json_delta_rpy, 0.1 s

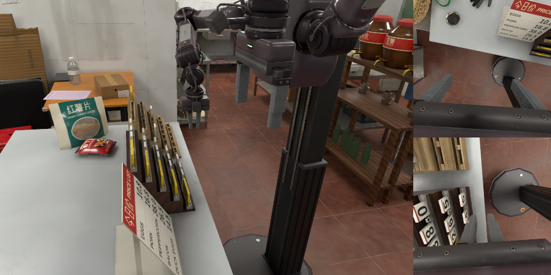R 311 -185 212, 0 0 -100, -99 11 0, 19. L 405 453 547, 0 0 -100, 0 -100 0, 110. Base. Camera 664 895 743, -31 -83 -46, -94 34 3

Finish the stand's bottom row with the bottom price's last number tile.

{"done": true}
